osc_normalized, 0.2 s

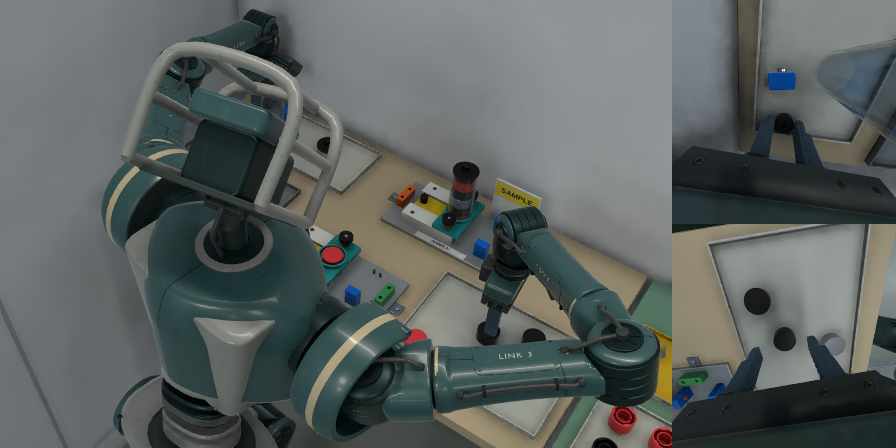R 414 -200 80, -1 0 -100, -96 -26 1, 63. L 539 559 27, 0 3 -100, -100 -9 0, 26. Base. Camera -390 -606 1192, 49 49 -72, 71 -70 1

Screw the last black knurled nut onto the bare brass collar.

[0.000, 0.000, 0.000, 0.000, 0.000, 0.000, -0.15, 0.001, -0.001, 0.099, 0.000, 0.000, 0.000, 0.66, 0.000, 0.000, 0.000]
